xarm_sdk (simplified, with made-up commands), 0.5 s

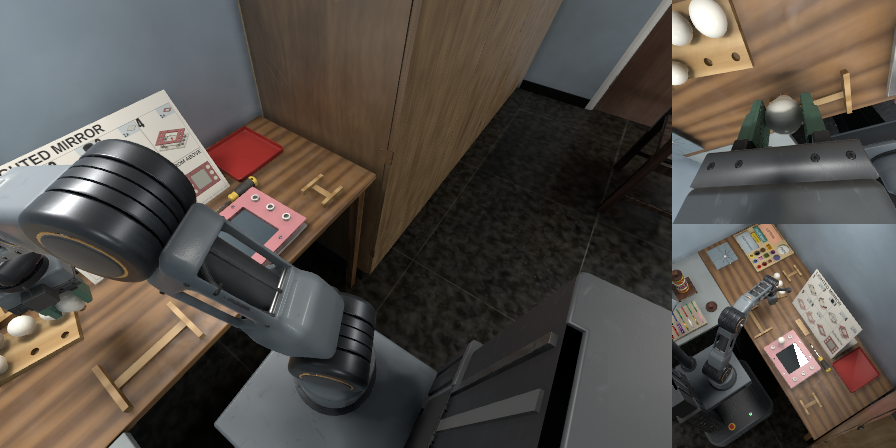R 517 205 926, 0 1 -100, -29 -96 -1, 40. Base. Head -55 53. Camera -17 106 1454, 35 -50 -80, -82 -57 0
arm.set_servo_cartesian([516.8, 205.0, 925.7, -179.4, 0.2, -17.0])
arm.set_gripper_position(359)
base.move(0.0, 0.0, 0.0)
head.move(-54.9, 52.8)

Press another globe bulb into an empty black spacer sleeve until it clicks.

arm.set_servo_cartesian([438.7, 78.0, 921.6, -179.8, 0.6, -16.3])
arm.set_gripper_position(303)
head.move(-54.8, 52.8)
